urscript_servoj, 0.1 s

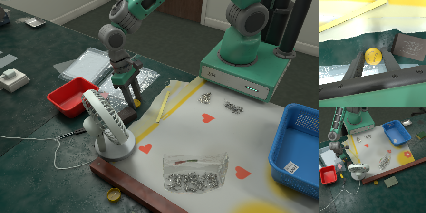R joints 40 21 27 84 -17 57 -127, 440 -237 16, -5 24 -97, 98 19 0, 44. Torso joints 440. Camera 995 249 681, -60 -41 -69, -56 83 -1
servoj([0.6979, 0.3662, 0.4791, 1.4679, -0.2924, 1.0019, -2.2238])
rq_move(153)
set_torso([0.440])

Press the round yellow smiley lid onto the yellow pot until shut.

rq_move(180)
